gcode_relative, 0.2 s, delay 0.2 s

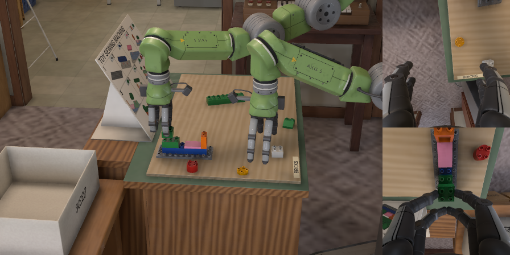R 682 -163 90, 0 0 -100, 35 94 0, 25, tips 18 -20 146, 18 21 147, -18 5 141, -18 -4 141. L 468 72 135, 0 0 -100, -51 -86 0, 126, tips 18 74 147, 18 -74 147, -18 -74 147, -18 74 147. Base. Camera 968 1285 891, -22 -85 -48, -97 26 -2

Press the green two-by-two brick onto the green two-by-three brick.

T1 G91 G1 X0.5 Y0.2 Z-3.9 A0.2 B-0.4 C0.0 S9.7
